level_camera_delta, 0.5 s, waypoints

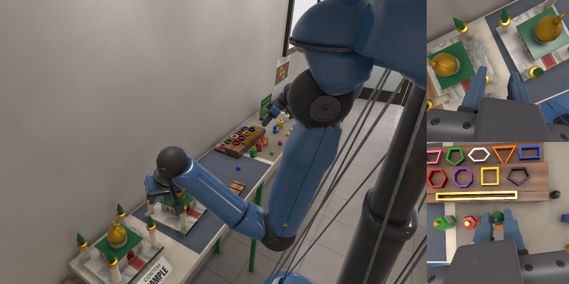R 272 619 1268, -45 87 22, 43 -1 90, 19. L -169 549 612, -31 86 40, 91 15 39, 34. Base. Camera 754, 0 50 86, 100 1 0

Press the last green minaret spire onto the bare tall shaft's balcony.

R394476331499493500481 L339500378506500488500 B500500500
